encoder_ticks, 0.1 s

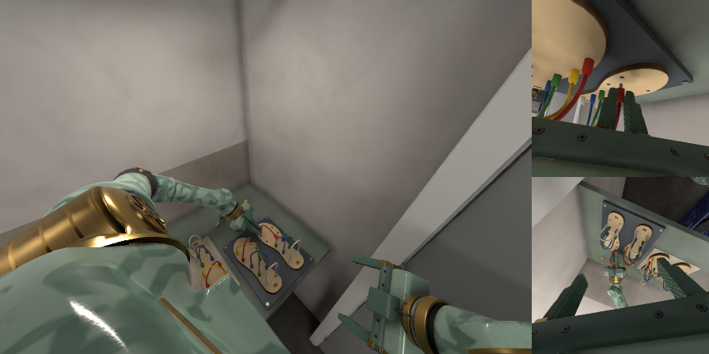R joints 75 32 -90 134 71 -68 7, 310 37 306, 18 63 -76, -83 -32 -46, 100. L joints 18 68 -57 78 147 -39 -95, 375 400 57, 38 -56 -73, 87 49 7, 11. Torso joints 462. Base. Head 46 39. Camera 90 61 706, 54 56 -63, 72 -70 0
2903,2409,1023,3571,2855,1273,2126,100,2250,2825,1397,2939,3720,1606,972,11,462,0,0,2048,2569,2492

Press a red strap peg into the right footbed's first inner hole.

2902,2409,1022,3571,2853,1273,2126,100,2239,2802,1415,2912,3713,1591,971,0,462,0,0,2048,2568,2492
